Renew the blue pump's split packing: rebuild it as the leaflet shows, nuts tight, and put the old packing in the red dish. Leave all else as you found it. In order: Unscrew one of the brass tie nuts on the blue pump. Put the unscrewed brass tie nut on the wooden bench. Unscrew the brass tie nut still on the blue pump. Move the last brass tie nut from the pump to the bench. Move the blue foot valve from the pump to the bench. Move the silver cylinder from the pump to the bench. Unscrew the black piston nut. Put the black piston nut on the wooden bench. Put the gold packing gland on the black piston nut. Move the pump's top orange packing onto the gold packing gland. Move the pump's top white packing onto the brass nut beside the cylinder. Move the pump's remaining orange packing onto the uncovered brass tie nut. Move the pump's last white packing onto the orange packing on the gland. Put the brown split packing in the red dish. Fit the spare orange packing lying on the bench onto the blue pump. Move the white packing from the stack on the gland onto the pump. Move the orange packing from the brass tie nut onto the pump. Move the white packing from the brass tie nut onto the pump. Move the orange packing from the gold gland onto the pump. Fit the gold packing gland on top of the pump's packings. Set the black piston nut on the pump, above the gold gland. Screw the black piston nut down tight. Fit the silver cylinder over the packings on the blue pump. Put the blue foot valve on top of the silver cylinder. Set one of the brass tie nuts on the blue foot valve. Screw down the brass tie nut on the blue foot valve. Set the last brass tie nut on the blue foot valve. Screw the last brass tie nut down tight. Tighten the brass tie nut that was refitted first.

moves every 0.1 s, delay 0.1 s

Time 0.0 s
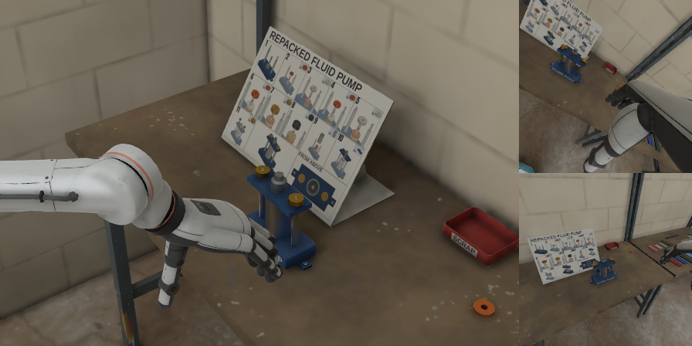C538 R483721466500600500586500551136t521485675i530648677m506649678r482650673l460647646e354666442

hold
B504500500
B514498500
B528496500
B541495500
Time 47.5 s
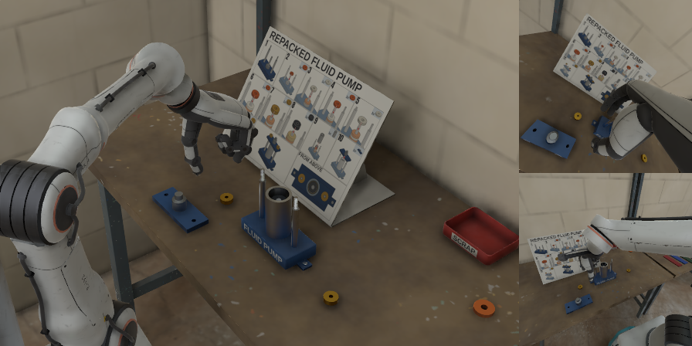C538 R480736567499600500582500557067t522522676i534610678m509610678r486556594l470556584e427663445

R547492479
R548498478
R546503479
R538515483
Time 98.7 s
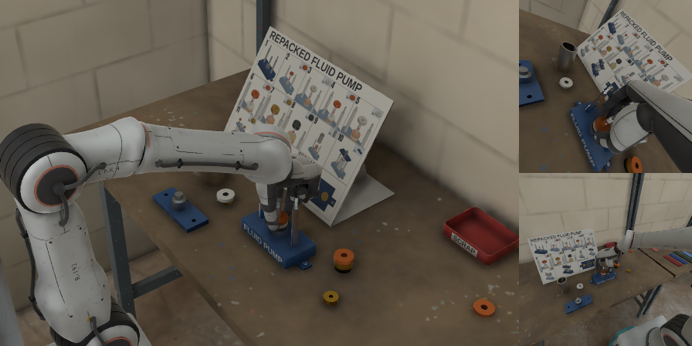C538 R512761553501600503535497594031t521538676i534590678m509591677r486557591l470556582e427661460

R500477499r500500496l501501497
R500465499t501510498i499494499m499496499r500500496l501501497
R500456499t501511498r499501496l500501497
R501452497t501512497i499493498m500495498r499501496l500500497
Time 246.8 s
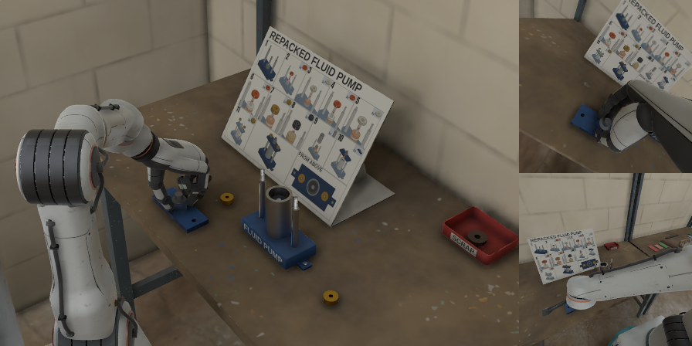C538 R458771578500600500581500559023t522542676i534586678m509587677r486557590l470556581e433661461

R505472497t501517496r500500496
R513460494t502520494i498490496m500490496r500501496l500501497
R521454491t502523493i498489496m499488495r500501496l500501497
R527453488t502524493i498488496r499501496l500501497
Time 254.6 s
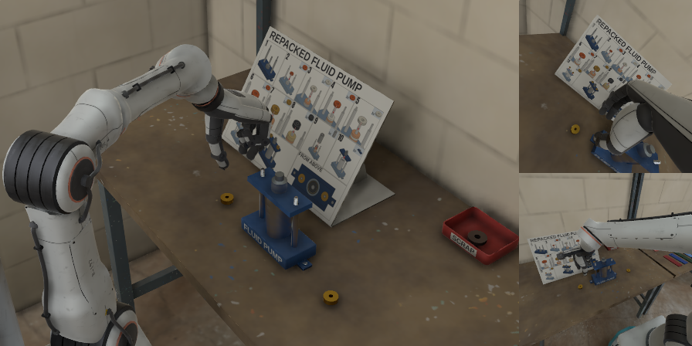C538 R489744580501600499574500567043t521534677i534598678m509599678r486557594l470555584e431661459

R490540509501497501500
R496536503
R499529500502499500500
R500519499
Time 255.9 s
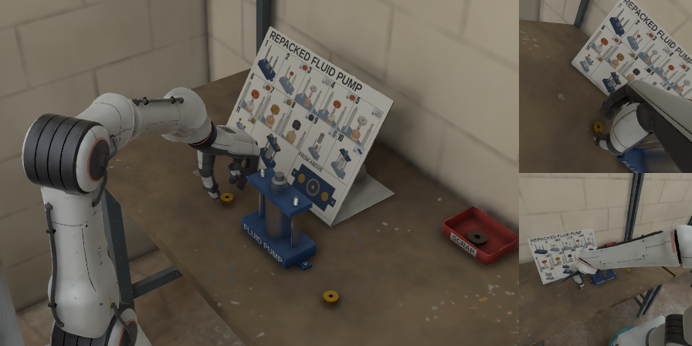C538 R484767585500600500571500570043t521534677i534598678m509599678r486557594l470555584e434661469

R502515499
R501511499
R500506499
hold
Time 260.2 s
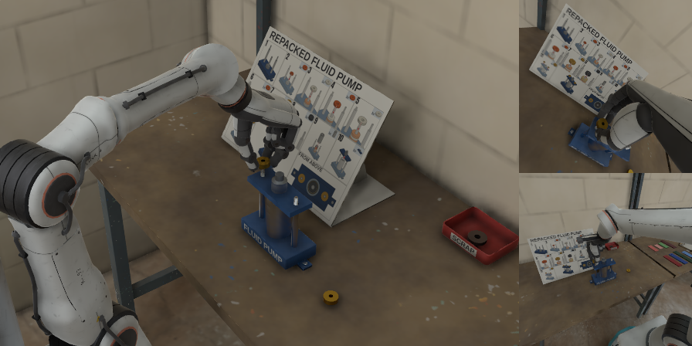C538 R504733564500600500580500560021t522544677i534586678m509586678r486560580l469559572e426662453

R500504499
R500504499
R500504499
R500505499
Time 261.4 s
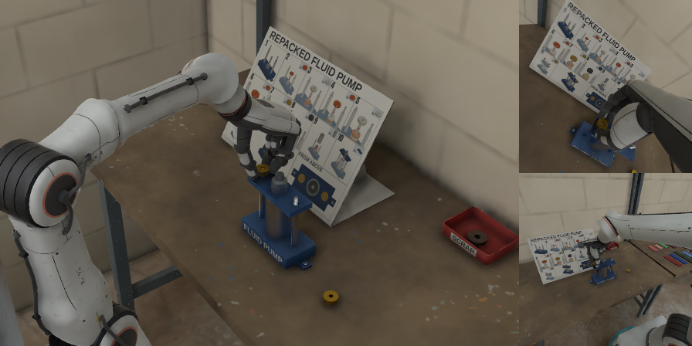C538 R504738564500600500580500560021t521543677i534585678m509585678r486560580l469559572e426662453

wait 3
R500500500t500512497i499495498m500495498r500501500
Rt500504499i500498499m500498499
Rt500499500i500501500m500501500r500499500
Rt500499500i500501500m500501500r500499500
Rt500499500i500502500m500502500
Rt500498500i500503500m500502500
Rt500495500i500506500m500506500r500500501l500499501
Rt500491500i500510501m500511500r500500505l501498505
Rt500495500r500499505l500498504
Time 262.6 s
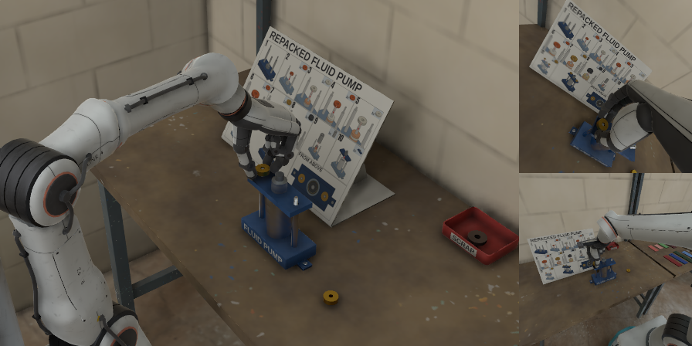C538 R504738564500600500580500560029t521539677i534589678m509589678r486559580l469559572e426662453

Rt500499500i500505500r500498510l501498508
Rl500499505
Rr500499506l500500504
R501499499r500500503l501500502
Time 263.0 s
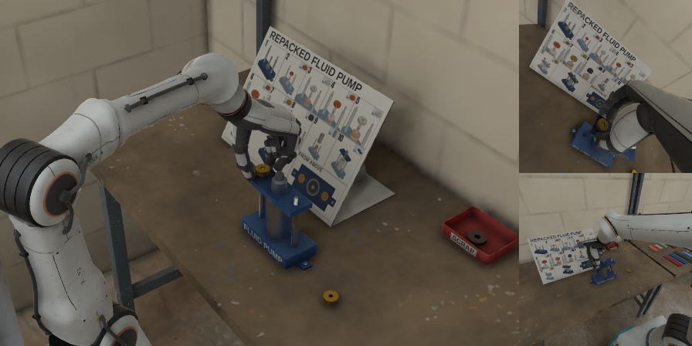C538 R504738564500600500580500560043t521534677i534598678m509598678r486557591l469556581e426662453

R504499501l501500502
R507499504l501500502
R504499511l500499502
R501499518
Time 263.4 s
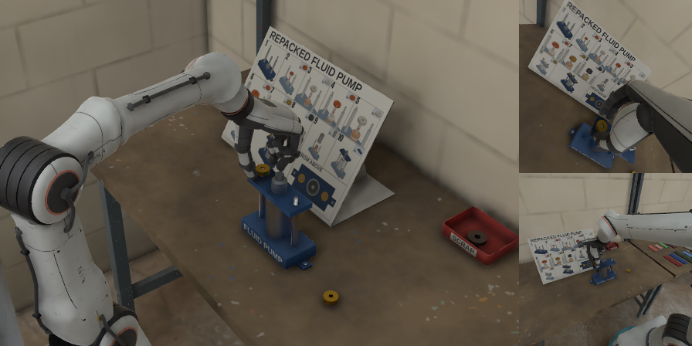C538 R505738565500600500580500560043t521534677i534598678m509599678r486557593l470556583e427662455

R506500520t501504499
R514500516t501507499
R520499507t500510498
R522499496t497510498
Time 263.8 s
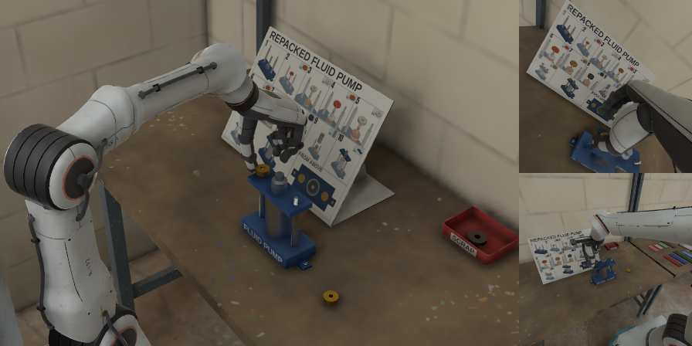C538 R508738573500600499580501560048t525529678i534598678m509599678r486557594l469555585e431661462

R517499485t493507499
R509500477t491500500
R496500477t492495501
R486501482t495492501
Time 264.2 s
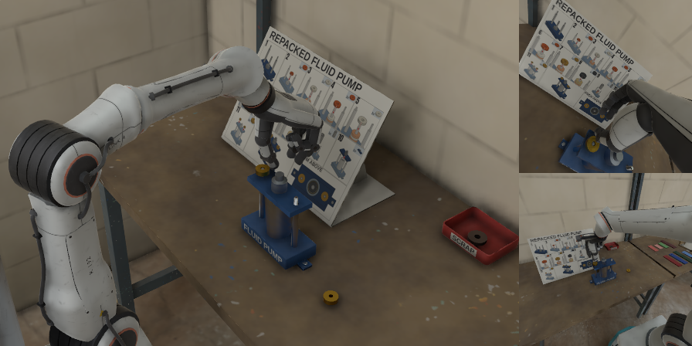C538 R515738569500600500580500560033t523544675i534598678m509599678r486557594l469555585e431661462

R480500492t498489502
R478500503t501489502
R483500514t506491502
R492500520t509497501
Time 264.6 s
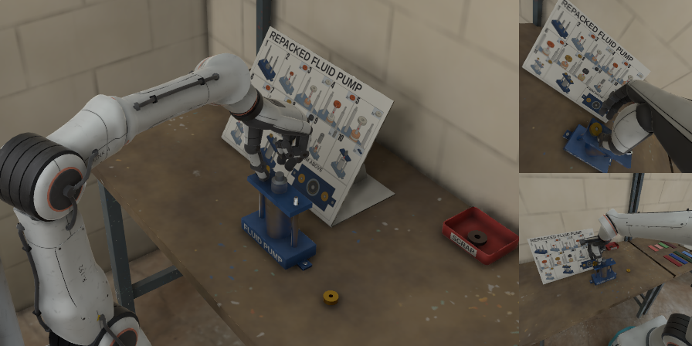C538 R508738565500600500580500560043t512534676i534598678m509599678r486557594l469555585e427662456

R505500520t509502500
R515500515t507507500
R520500504t503510499
R521499493t498512499
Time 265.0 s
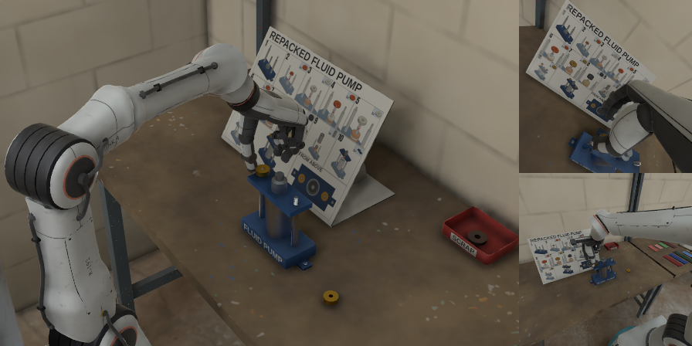C538 R508738573500600499580501560052t526525678i534598678m509599678r486557594l469555585e431661462

R515499484t493510499
R508499477t489506499
R495499477t486497500
R484501483t489491501
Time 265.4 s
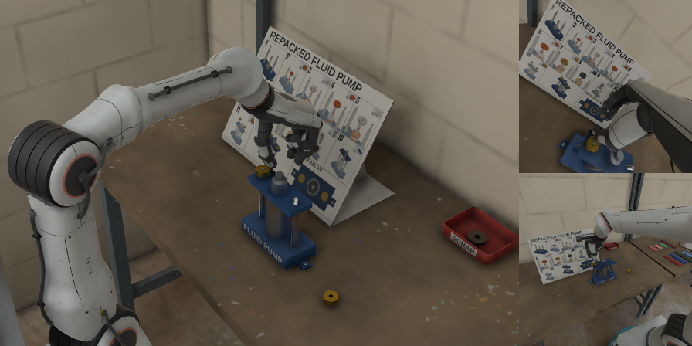C538 R514738570500600500581500559033t530544675i534598678m509599678r486557594l469555585e431661461

R478501494t493486502
R478501505t499485503
R485501515t505488502
R494501521t509495502
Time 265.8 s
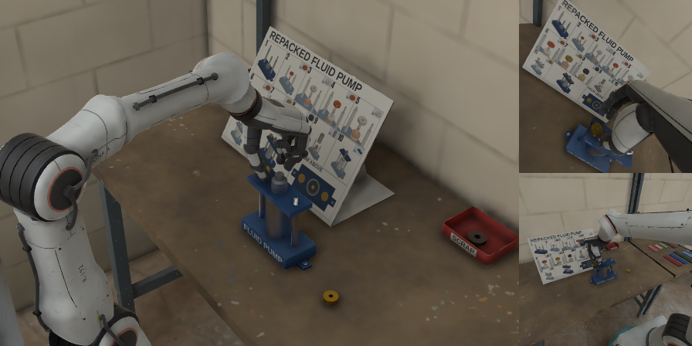C538 R509738565500600500580500560039t511538675i534598678m509599678r486557594l469555585e427662456

R507500520t510502501
R516499515t508508500
R521499503t504513499
R522499491t499514498
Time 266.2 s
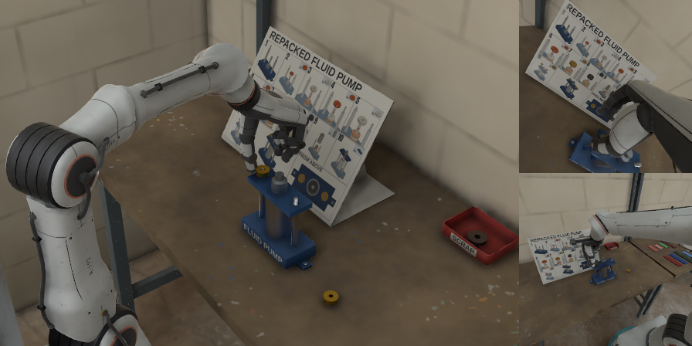C538 R508738573500600499580501560055t523522678i534598678m509599678r486557594l469555585e432661463

R516499480t494511498
R506500474t489506499
R491500477t488497500
R481500484t491491502
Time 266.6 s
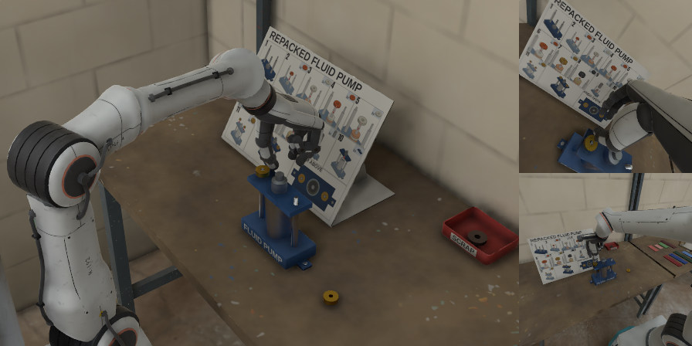C538 R515738569500600500581500559034t528543675i534598678m509599678r486557594l469555585e430661461

R477500496t495488502
R478500509t501488502
R486501518t505491502
R494501523t510496502
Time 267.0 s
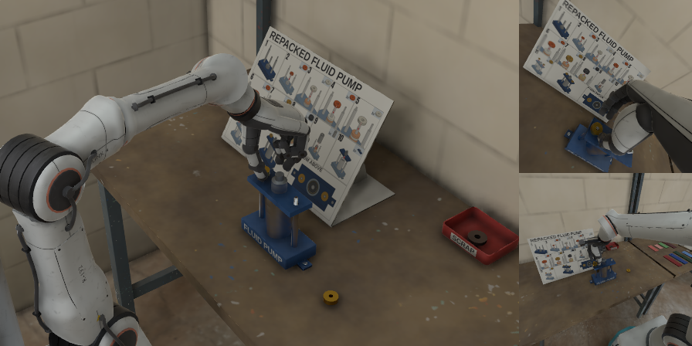C538 R507738565501600500580499560043t511534676i534598678m509599678r486557594l469555585e427662456

R493501514t508503501
R488500500t506508500
R493499484t502505499
R504500475t500503499
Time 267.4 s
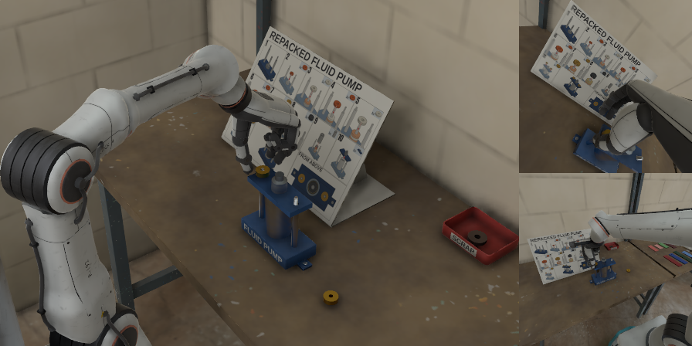C538 R503739571500600499580500560046t522531678i534598678m509599678r486557594l469555585e429661458

R506500481t499502499
R502500492
R500500499500500500500
hold
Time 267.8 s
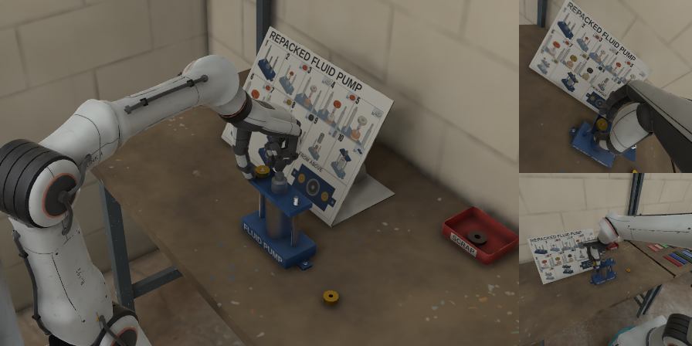C538 R504738564500600500580500560042t522535677i534598678m509599678r486557594l469555585e426662453

R500498499
R501488499
R502476497500499500500
R507470487
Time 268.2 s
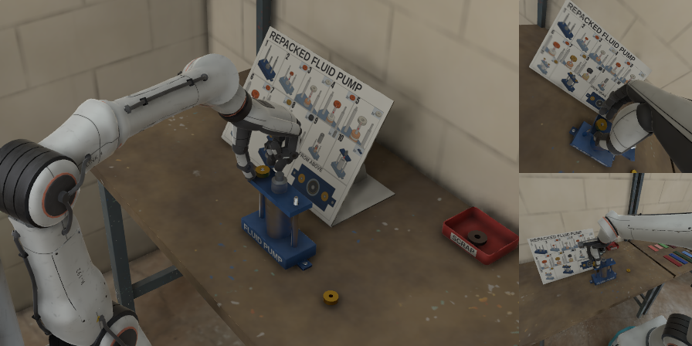C538 R504737564500600500580500560042t522535676i534598678m509599678r486557594l469555585e426662453

R515471474500498500500
R522482464500498500500
R525494458500498500500
R527502455500498500500
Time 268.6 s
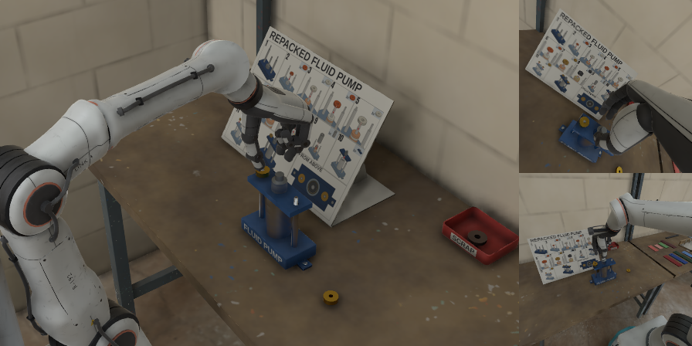C538 R509726557500600501579499562042t522535676i534598678m509599678r486557594l469555585e421663450

R527507456499498500500
R525515458499498500500
R524522460499498500500
R522529464499498499500
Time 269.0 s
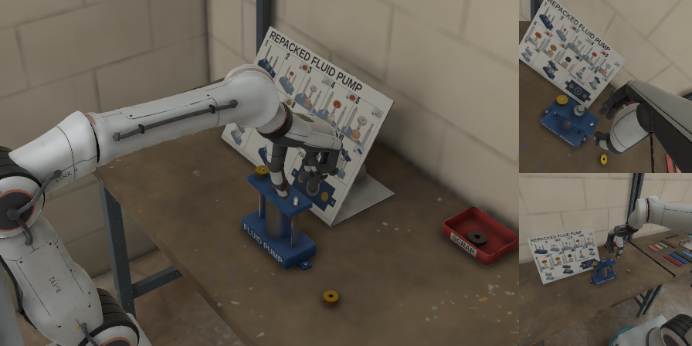C538 R521729535500600501576500565042t522535676i534598678m509599678r486557594l469555585e413664452

R520534467499498499500
R519537469499498499500
R518538471499498499500
R516539474499498500500
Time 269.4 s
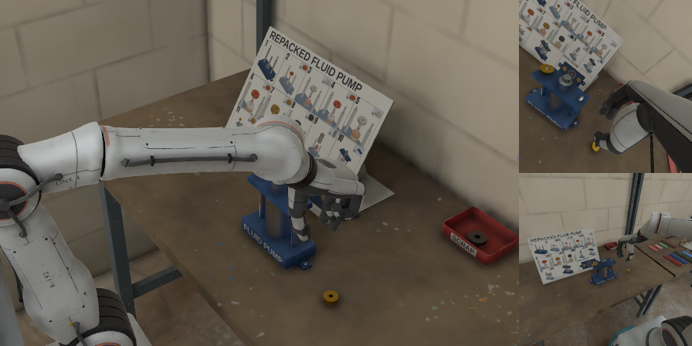C538 R529741521500600501574499567042t522535676i534598678m509599678r486557594l469555585e413663458

R513540477499498500500
R509535484499498499500
R505528491
R503520495500499499500
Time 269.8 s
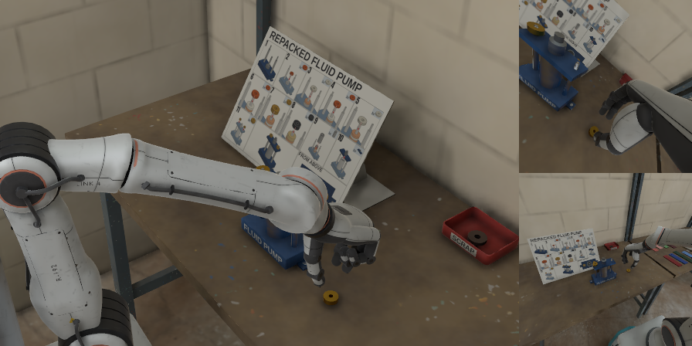C538 R535759511499600501572500570042t522535676i534598678m509599678r486557594l469555585e421662462

R501513498
R500507500
hold
hold
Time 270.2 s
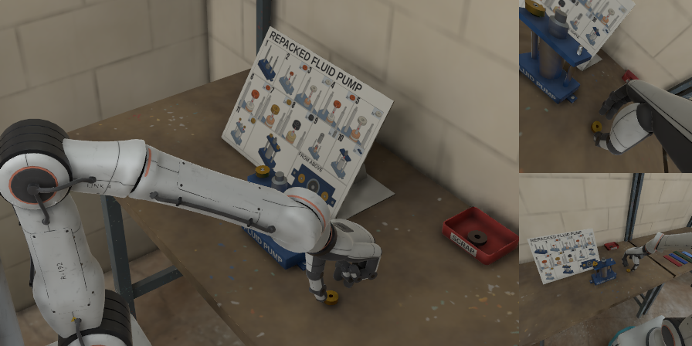C538 R536767509500600501571500571042t522535676i534598678m509599678r486557594l469555585e424661463

hold
hold
R499508500
R499515501
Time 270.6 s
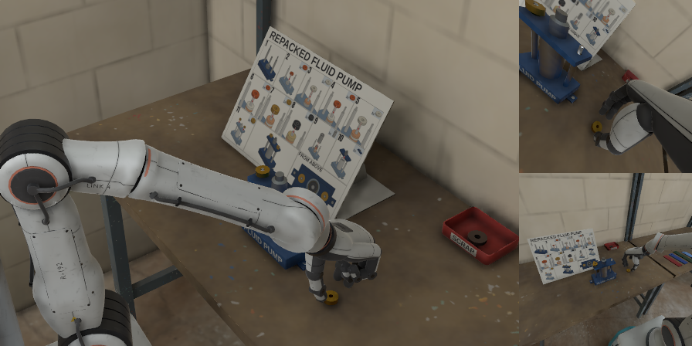C538 R536767509500600501571499570042t522535676i534598678m509599678r486557594l469555585e424661463

R500516501
R500512500
R500506500
hold
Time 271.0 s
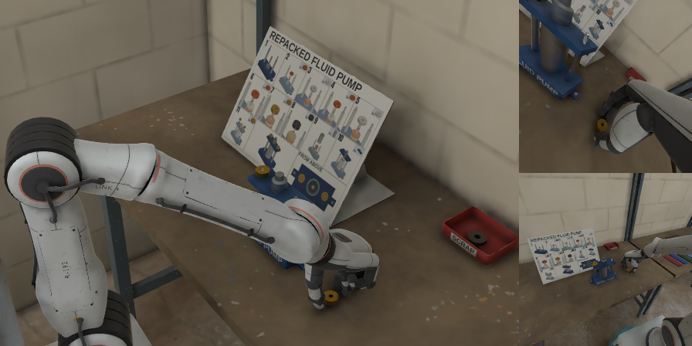C538 R536773509500600500571500571042t522535676i534598678m509599678r486557594l469555585e427661464

hold
Rt500502500i500497500m500497500
Rt500504500i500495500m500494500
Ri500495500
Rt500504500i500495500m500494500
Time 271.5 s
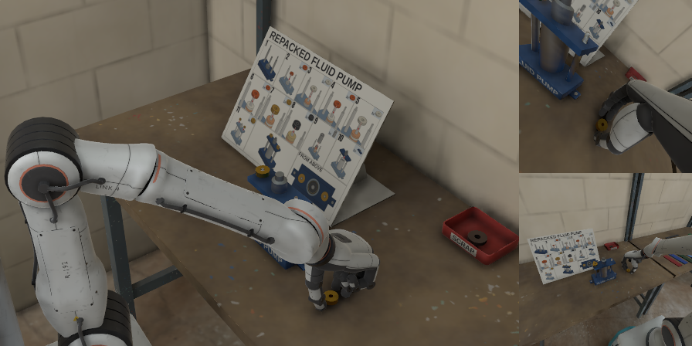C538 R536774509500600500571500571038t522536676i534595678m509595678r486557594l469555585e427661464

Rt500504500i500495500m500494500
Rt500504500i500495500m500494500
R500500499500500500500t500504500i500495500m500494500
Rt500505500i500495500m500494500
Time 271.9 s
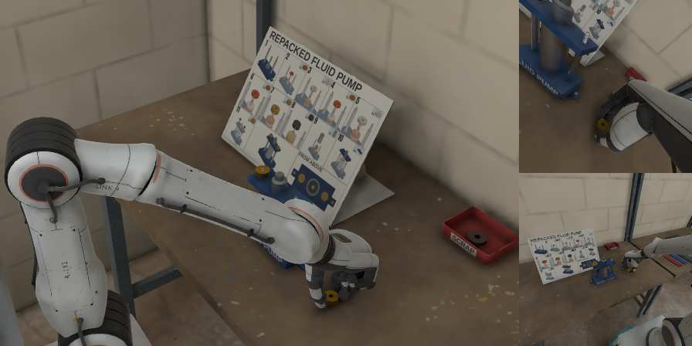C538 R536774509500600500571500571026t522540677i534588678m509587678r486557594l469555585e427661464

R500500500t499501500i500494500m500498500
Rt499503499i499498499m500498499
Rt500509498i499497499m500496498r500500498l501501498
Rt501514496i499496498m500494497r500500496l501501496
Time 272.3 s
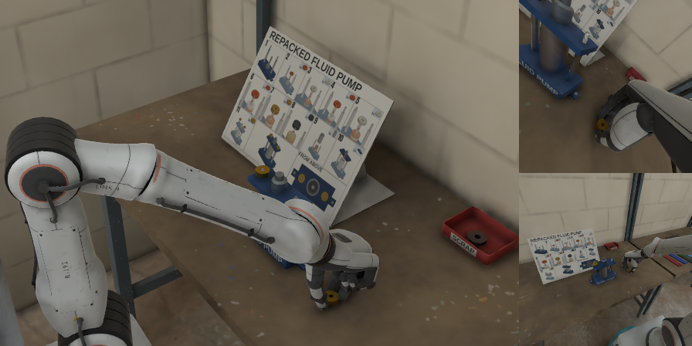C538 R536774509500600500571500571023t521540677i534584678m509584678r486557593l469555584e427661464

R500498500t502516496i499494498m500493497r500500496
R499488501i499493498m499492497r500500496l501501496
R498475503r500500496l501501497
R496464508r500501496l501501497
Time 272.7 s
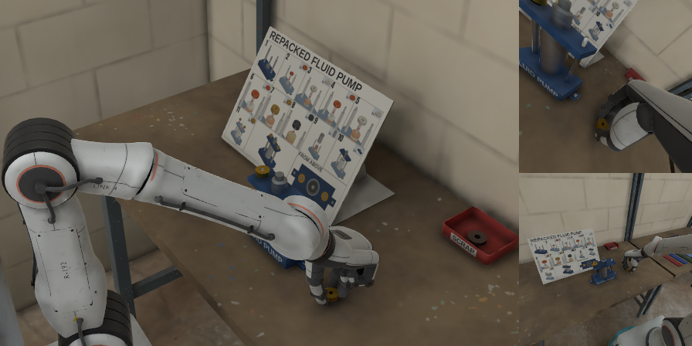C538 R536772510500600500571500571021t522543676i534585678m509584678r486557589l470556580e426661463

R492458514m500493497r500501496l500501497
R489456519
R487457522r499501496l500501497
R487457525
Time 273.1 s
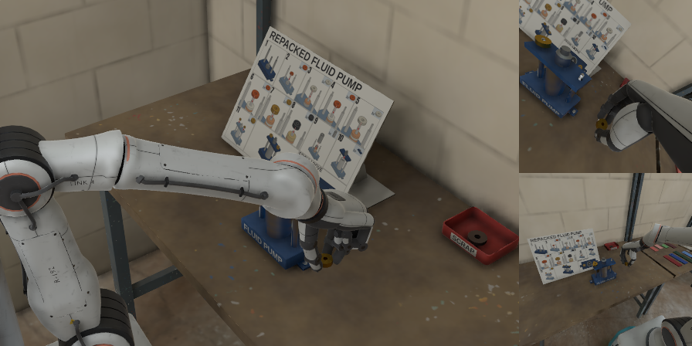C538 R532753517501600500571499570020t522542676i534585678m509583678r486558584l470558576e418662460

R487459525r499501497l500501497
R486460527
R485463528r500502498
R483469530
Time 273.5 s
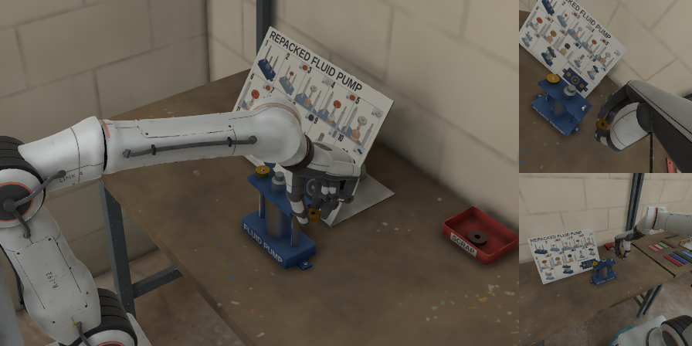C538 R527737527501600500571500570020t522542676i534585678m509583678r486559580l469559573e414663456

R483478531
R487496524
R492512514
R496516506
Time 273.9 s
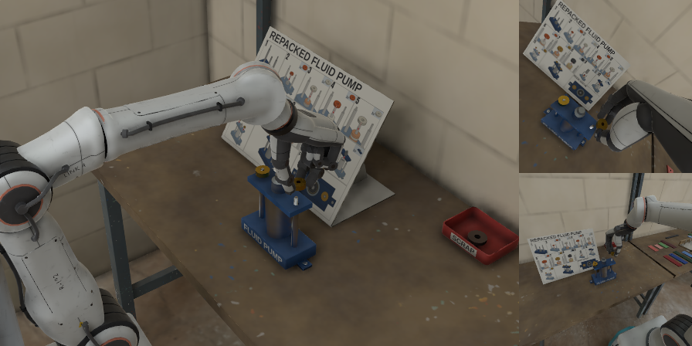C538 R521729540500600500571500570020t522542676i534585678m509583678r486560579l469559572e416663453

R499512502
R500506500
R500502499500500500500
hold
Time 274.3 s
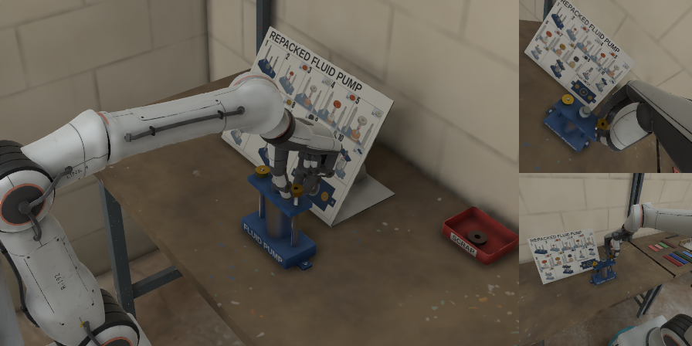C538 R520733541500600500571500571020t522542676i534585678m509583678r486560579l469559572e417663453

R500500499
hold
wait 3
R501500499
R502502499
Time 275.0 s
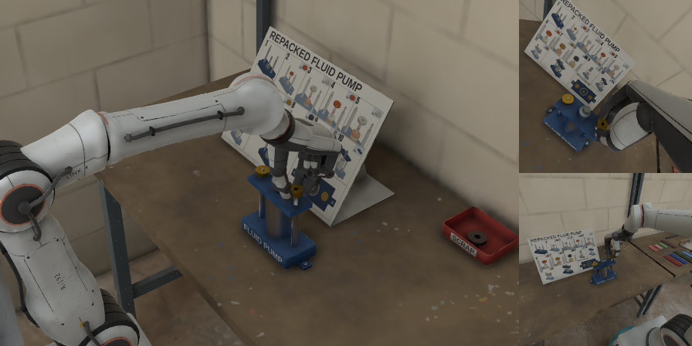C538 R520734541500600500571500571020t522542676i534585678m509583678r486560579l469559572e417663453

R501504499
R500505499
R500505500
R500505500
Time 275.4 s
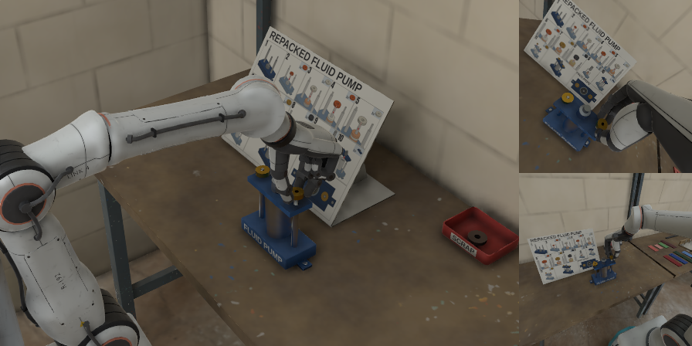C538 R520735541500600500571500571020t522542676i534585678m509583678r486560579l469559572e417663453

R500505499
R500505499
R500504500
R500503500
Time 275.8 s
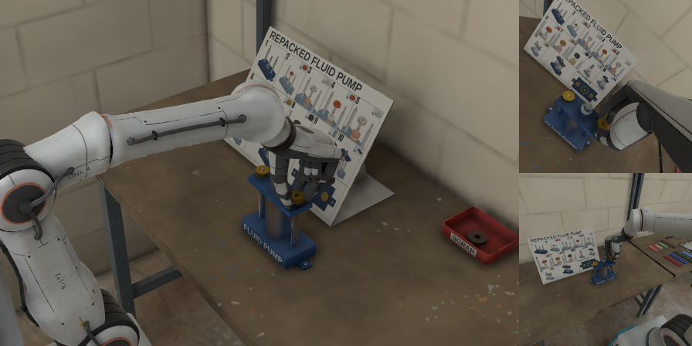C538 R520738541500600500571500571020t522542676i534585678m509583678r486560579l469559572e417663453

R500503499
R500499499
hold
hold
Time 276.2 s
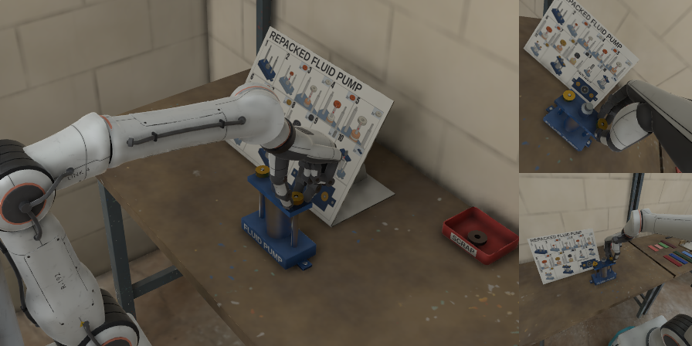C538 R520738541500600500571500571020t522542676i534584678m509583678r486560579l469559572e417663453

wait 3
Rt500509498i499496499m500496499
Rt500501500i500499500m500499500
Rt500499500i500501500m500501500
Rt500499500i500501500m500501500
Rt500498500i500502500m500502500
Rt500498500i500503500m500503500
R500500500t500493499i500510499m500511499r500499502l501498503
Rt500493500i500511500m500512500r500499505l500498505
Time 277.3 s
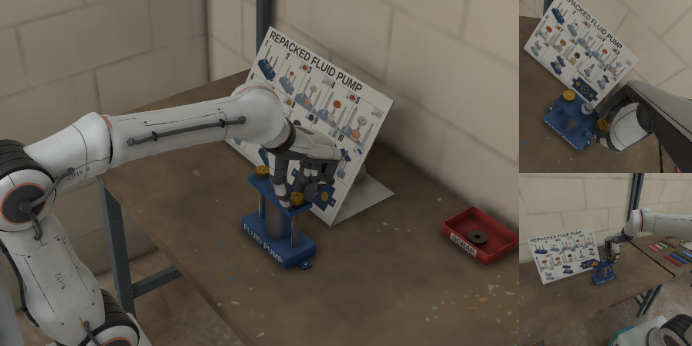C538 R520738541500600500571500571028t522538677i534588678m509587678r486560580l469559572e417663453

Rt499496500m500509500r500499505l501496506
Rt499501500r500498509l501498507
R501500500
R503500503r500499506l500501504
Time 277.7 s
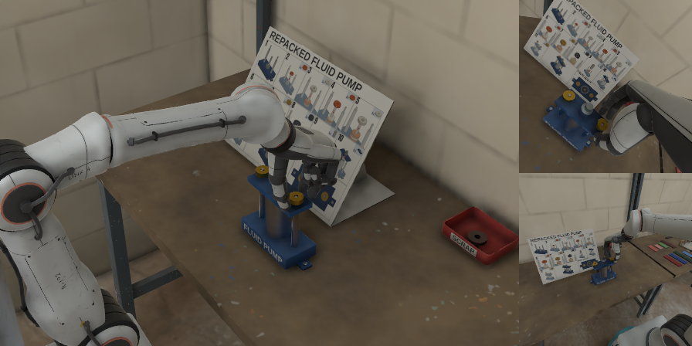C538 R520738541500600500571500571043t521534676i534598678m509598678r486557589l470555581e417663453

R503500508l500500502
R500499515r500500502l500500502
R500499520
R506500520t501505500
